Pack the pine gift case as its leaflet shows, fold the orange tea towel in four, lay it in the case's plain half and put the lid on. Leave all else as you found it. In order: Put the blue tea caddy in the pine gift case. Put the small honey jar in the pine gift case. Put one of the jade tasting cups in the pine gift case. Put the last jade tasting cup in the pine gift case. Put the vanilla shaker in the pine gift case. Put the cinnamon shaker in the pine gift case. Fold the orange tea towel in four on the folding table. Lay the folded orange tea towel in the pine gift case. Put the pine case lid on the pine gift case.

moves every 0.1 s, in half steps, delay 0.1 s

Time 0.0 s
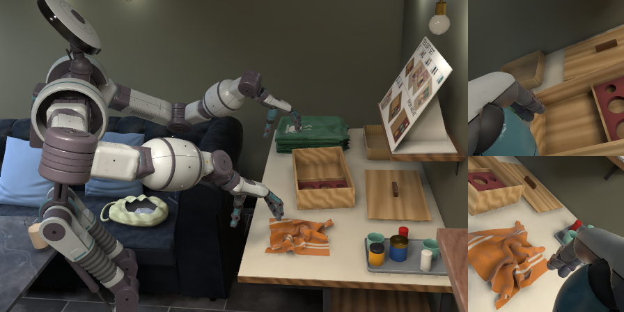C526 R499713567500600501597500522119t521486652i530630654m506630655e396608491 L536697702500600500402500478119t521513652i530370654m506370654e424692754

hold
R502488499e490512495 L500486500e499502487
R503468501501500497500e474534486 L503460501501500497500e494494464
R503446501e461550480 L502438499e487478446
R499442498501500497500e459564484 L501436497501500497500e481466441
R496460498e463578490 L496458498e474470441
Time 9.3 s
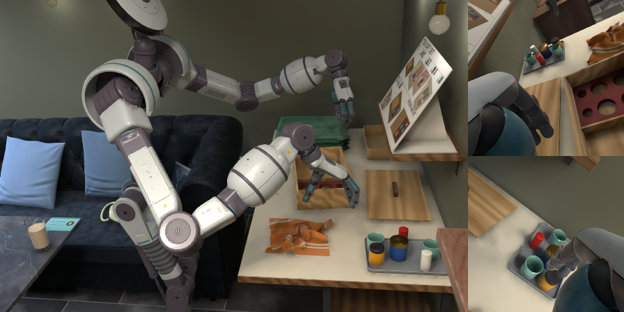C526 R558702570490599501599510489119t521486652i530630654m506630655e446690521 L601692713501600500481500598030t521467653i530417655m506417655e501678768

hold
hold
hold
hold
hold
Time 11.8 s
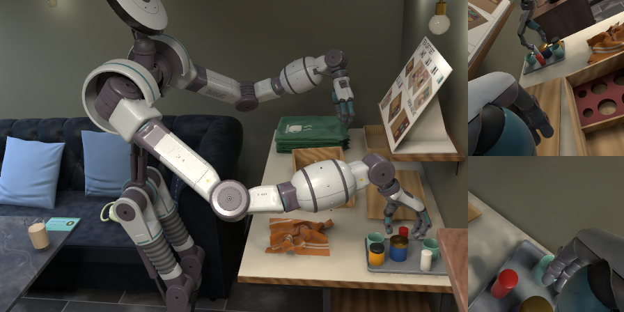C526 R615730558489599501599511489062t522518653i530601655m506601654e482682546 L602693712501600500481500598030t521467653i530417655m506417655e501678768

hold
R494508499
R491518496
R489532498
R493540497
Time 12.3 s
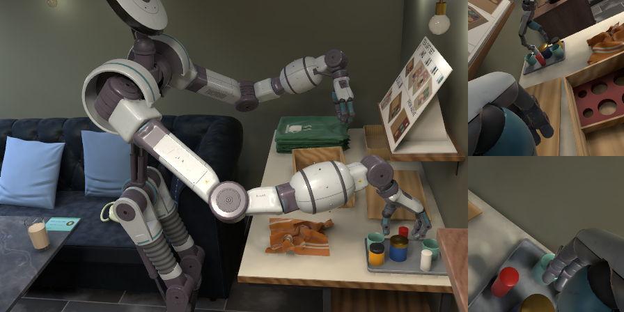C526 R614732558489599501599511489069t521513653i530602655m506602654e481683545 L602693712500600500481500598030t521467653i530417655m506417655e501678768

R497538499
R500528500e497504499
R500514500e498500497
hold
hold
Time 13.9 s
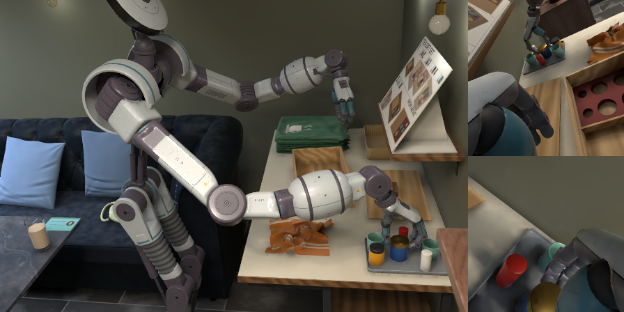C526 R613739557489599501599511489049t521524653i530594654m506594654e479685545 L602693712500600500481500598030t521467653i530417655m506417655e501678768

R500456500
R500442500
R499432503
R496434505
R480446525500492500500
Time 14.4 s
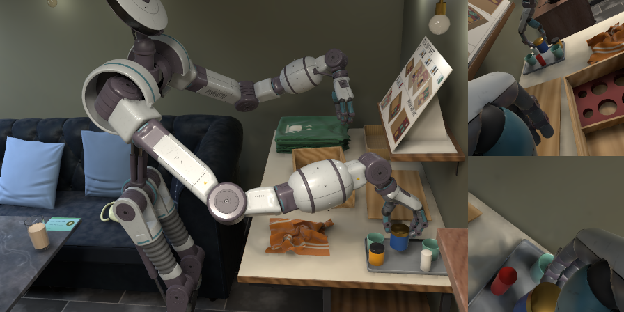C526 R612727558490599501599510489049t521524653i530594655m506594655e480683543 L601693712501600500481500598030t521467653i530417655m506417655e501678768

R462462548501484502500 L500500500
R443478570501476502500
R435480580500472500500
R431482585501472502500e468518483
R433480588501474502500
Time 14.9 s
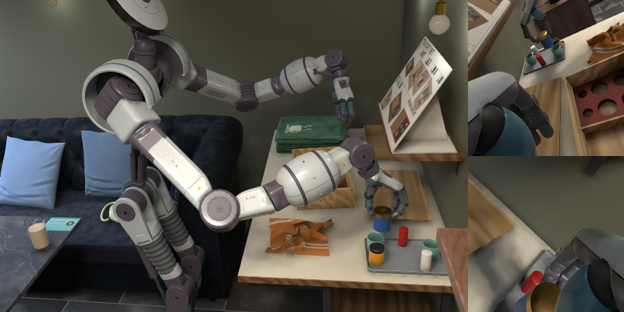C526 R600718572491600499599509507049t521524653i530594655m506594655e474686539 L602693712500600500481500598030t521467653i530417655m506417655e501678768

R438482589501476502500
R445486592502478503500
R455492593500474504500
R461496596499470503500
R465498601501468502500
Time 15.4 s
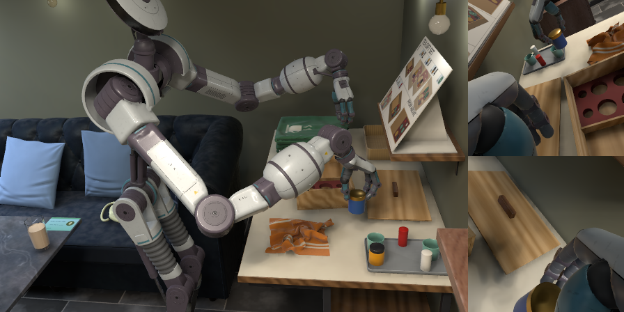C526 R585714598491599496594510531049t521524653i530594655m506594655e470690540 L602693712500600500481500598030t521467653i530417655m506417655e501678768

R462500605501470502500
R463498606501472502500
R463500606501472502500
R463500606501472502500
R463500606501472502500
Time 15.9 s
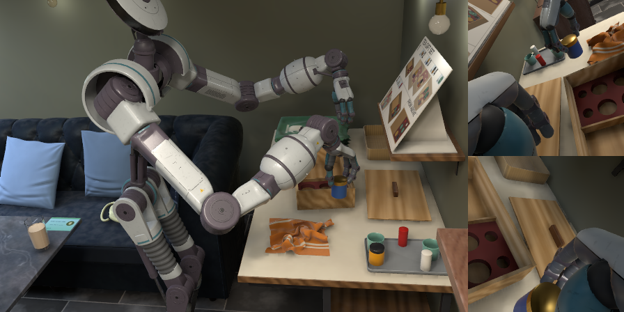C526 R576714622491599494584511552049t521524653i530594655m506594655e473693547 L601693712500600500481500598030t521467653i530417655m506417655e501678768

R463500606503472501500
R464500604501472502500
R466502595500470500500
R468500591500468500500
R463506590501474502500
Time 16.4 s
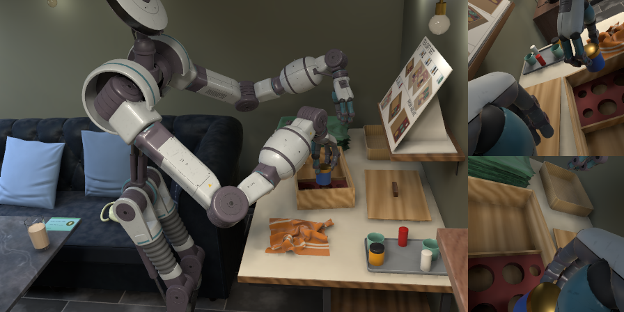C526 R567715649493599491568511573049t521524653i530594655m506594655e478695558 L602693712500600500481500598030t521467653i530417655m506417655e501678768

R461506591501480502500
R462510586503482501500
R467508571502484499500
R476506548500488500500
R485504529500492500500
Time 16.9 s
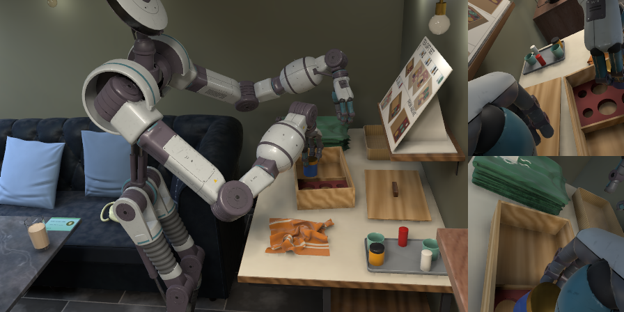C526 R558717670495599491554511583049t521524653i530594655m506594655e481697569 L602693712500600500481500598030t521467653i530417655m506417655e501678768

R494502513
R498502504501498502500
hold
hold
R499510498
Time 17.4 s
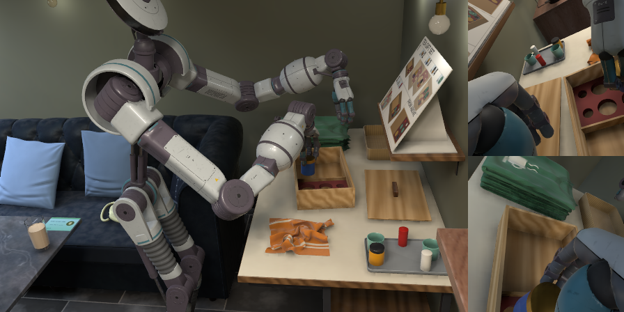C526 R557717673494599491551511585049t521524653i530594655m506594655e482697572 L602693712501600500481500598030t521467653i530417655m506417655e501678768

R497522499501500497500m500495498
R496542498
R495556496500500496500
R495556496
R494544499501500497500
